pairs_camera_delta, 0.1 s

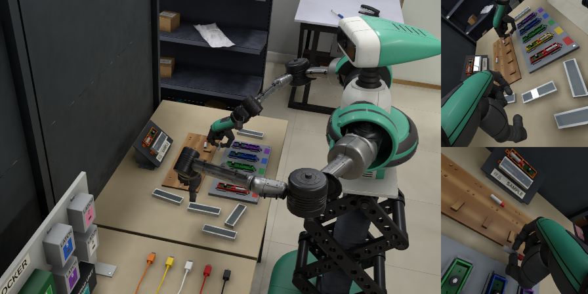R -4 0 1861, -5 81 58, -95 -21 21, 1, tips 18 34 107, 19 55 108, 6 44 65, -10 41 57, -22 42 52. L -79 140 1513, -6 82 57, -6 57 -82, 25, tips 16 -19 106, 16 -74 108, 7 -44 74, -10 -40 66, -21 -39 59. Base. Camera 1946, 6 -82 -57

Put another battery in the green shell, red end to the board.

R: position x=+16 y=+9 z=-12 rotation rx=+0.4 ry=-12.4 rz=-8.5 grip=-1 thumb thumb_x=+0 thumb_y=+3 thumb_z=-2 index index_x=+0 index_y=-4 index_z=-3 middle middle_x=+0 middle_y=+0 middle_z=+1 ring ring_x=+0 ring_y=+0 ring_z=+0 little little_x=+0 little_y=+0 little_z=+0 | L: position x=+0 y=+0 z=+0 grip=+1 thumb thumb_x=+0 thumb_y=+1 thumb_z=+0 index index_x=+0 index_y=+0 index_z=+0 middle middle_x=+0 middle_y=+0 middle_z=+0 ring ring_x=+0 ring_y=+0 ring_z=+0 little little_x=+0 little_y=+0 little_z=+0 | base forward=+0 left=+0 turn_left=+0.0
